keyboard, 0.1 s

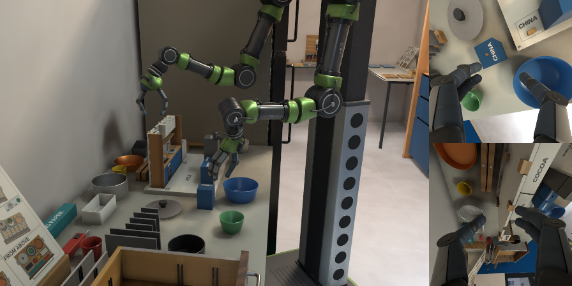R -247 367 1473, 5 95 -29, 99 -2 11, 49, tips 0 -34 145, 12 33 146, -12 33 147. L 21 523 1206, -33 94 -9, 61 28 74, 65, tips 0 42 145, 12 -40 146, -12 -41 147. Base. Camera 640, 0 32 95, 100 0 0

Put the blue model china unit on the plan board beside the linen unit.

L> a9 f1 s2 i2 q5 l3
